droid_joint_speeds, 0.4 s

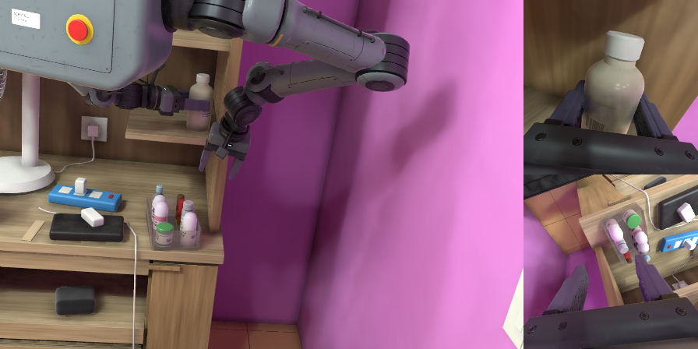R joints 66 59 -103 123 -39 -33 121, 385 -180 934, 30 27 -91, -28 94 19, 66. L joints 60 22 -110 65 33 9 -104, 642 -40 1010, 58 -81 -7, -81 -58 0, 64. Torso joints 545. Base. Camera -1030 -557 1560, 90 17 -39, 24 -96 14

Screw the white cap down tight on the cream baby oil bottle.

[0.00, 0.00, 0.00, 0.00, 0.00, 0.00, 0.00, 0.30, -0.01, 0.00, 0.00, -0.01, 0.00, 0.00, 0.00, 0.13, 0.000, 0.000, 0.000, 0.000]
